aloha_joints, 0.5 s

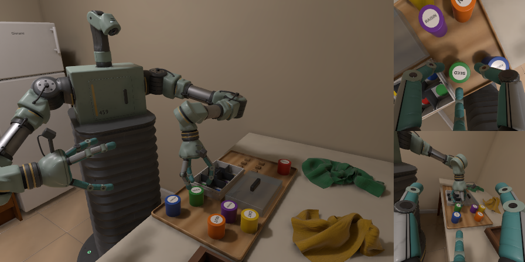R joints 43 40 -26 94 -75 92 -164, 471 -124 1066, -14 99 -7, 96 11 -27, 142, tips 0 -82 147, 71 41 147, -71 41 147. L joints 73 41 -78 123 -153 113 -25, 474 163 895, 28 -3 -96, 39 -91 14, 65, tips 0 41 147, 35 -20 147, -35 -20 147. Torso joints 347. Base. Camera 1115 -216 1384, -80 48 -37, 52 86 -1
[1.280, 0.723, -1.359, 2.140, -2.671, 1.974, -0.443, 0.46, 0.000, 0.041, 0.147, 0.035, -0.020, 0.147, -0.035, -0.020, 0.147, 0.748, 0.702, -0.452, 1.636, -1.307, 1.601, -2.857, 1.00, 0.000, -0.082, 0.147, 0.071, 0.041, 0.147, -0.071, 0.041, 0.147, 0.347, 0.000, 0.000, 0.000]

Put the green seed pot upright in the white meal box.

[1.291, 0.695, -1.362, 2.050, -2.585, 1.991, -0.506, 0.46, 0.000, 0.041, 0.146, 0.036, -0.020, 0.146, -0.034, -0.020, 0.147, 0.749, 0.701, -0.452, 1.634, -1.307, 1.602, -2.858, 1.00, 0.000, -0.082, 0.147, 0.071, 0.041, 0.147, -0.071, 0.041, 0.147, 0.347, 0.000, 0.000, 0.000]
